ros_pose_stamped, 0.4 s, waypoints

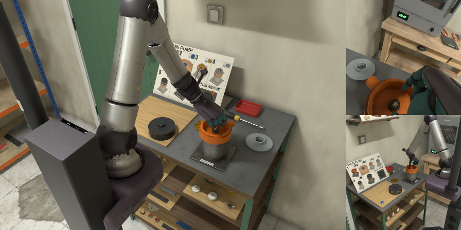R 464 -115 184, 27 -3 -96, -10 -99 0, 30, tips 15 16 124, 15 78 125, 6 44 74, -10 40 66, -22 39 59. Base. Camera -318 -475 896, 64 46 -62, 56 -83 -4
pose: {position: {x: 0.4643, y: -0.1148, z: 0.1840}, orientation: {x: 0.989, y: -0.051, z: 0.137, w: 0.009}}
gripper: {position: 0.0304}
thumb: {thumb_x: 0.0154, thumb_y: 0.0156, thumb_z: 0.1242}
index: {index_x: 0.0148, index_y: 0.0782, index_z: 0.1254}
middle: {middle_x: 0.0060, middle_y: 0.0438, middle_z: 0.0738}
ring: {ring_x: -0.0098, ring_y: 0.0403, ring_z: 0.0658}
little: {little_x: -0.0217, little_y: 0.0390, little_z: 0.0593}
base: {forward: 0.0000, left: 0.0000, turn_left: 0.000}

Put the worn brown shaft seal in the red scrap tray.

pose: {position: {x: 0.4657, y: -0.1147, z: 0.1614}, orientation: {x: 0.989, y: -0.051, z: 0.137, w: 0.009}}
gripper: {position: 0.0229}
thumb: {thumb_x: 0.0144, thumb_y: 0.0206, thumb_z: 0.1242}
index: {index_x: 0.0148, index_y: 0.0732, index_z: 0.1254}
middle: {middle_x: 0.0060, middle_y: 0.0439, middle_z: 0.0739}
ring: {ring_x: -0.0098, ring_y: 0.0402, ring_z: 0.0658}
little: {little_x: -0.0215, little_y: 0.0390, little_z: 0.0594}
base: {forward: -0.0001, left: 0.0001, turn_left: 0.000}
